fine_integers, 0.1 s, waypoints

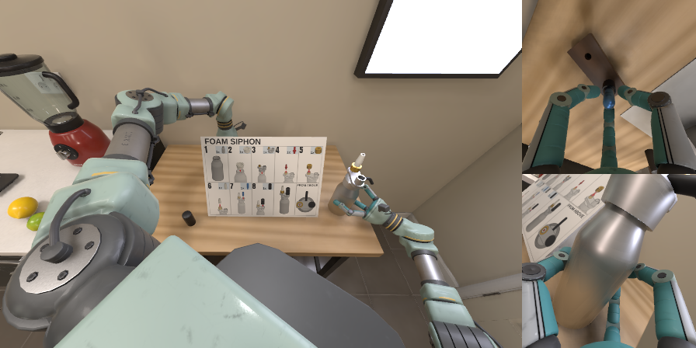R 595 -10 895, 21 98 2, 98 -21 -2, 62, tips 0 -63 146, 16 21 143, -18 22 143. L 535 500 891, 0 0 -100, 24 -97 0, 31, tips 0 23 147, 20 -12 146, -21 -12 146. Base. Head 33 47. Camera 93 45 1426, 57 37 -73, 54 -84 0
59521,-951,89527,-13523,-10735,-13548,6235,0,-6259,14605,1607,2125,14258,-1789,2192,14293,53493,50000,89127,-31160,-3859,61,3106,0,2342,14664,2023,-1174,14622,-2073,-1164,14626,0,0,0,5711,8203

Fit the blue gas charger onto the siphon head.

59514,-951,89528,-13521,-10722,-13561,4756,0,-3436,14520,1629,545,13985,-2209,413,14118,53537,49956,88969,-31183,-3792,-28,2915,0,1902,14668,1738,-977,14627,-1731,-962,14623,6,-31,-2,5558,8262
